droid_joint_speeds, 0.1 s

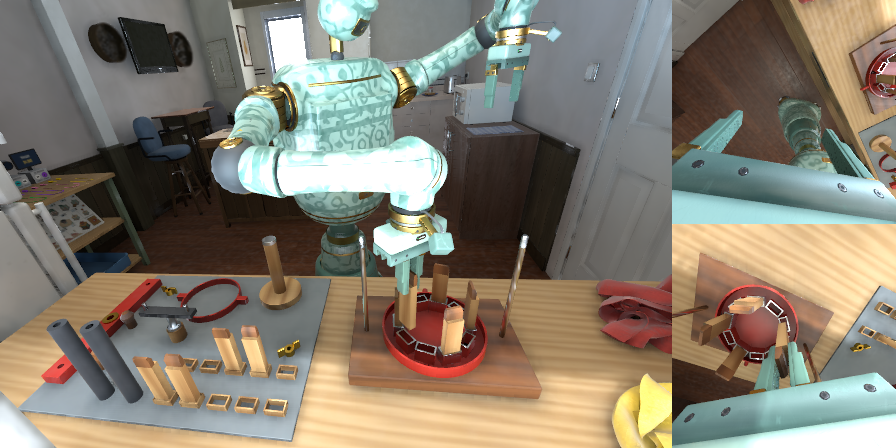R joints 83 39 -79 81 -136 112 13, 542 -248 196, -1 0 -100, -15 -99 0, 13. L joints 138 53 -109 111 158 -118 95, 399 255 427, 0 0 -100, 0 -100 0, 110. Torso joints 376. Base. Camera 819 -569 543, -74 49 -47, 59 80 -9

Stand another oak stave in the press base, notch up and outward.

[-0.02, 0.00, 0.00, 0.00, 0.00, -0.02, 0.00, 1.00, 0.00, 0.00, 0.00, 0.00, 0.00, 0.00, 0.01, 0.00, 0.000, 0.000, 0.000, 0.00]
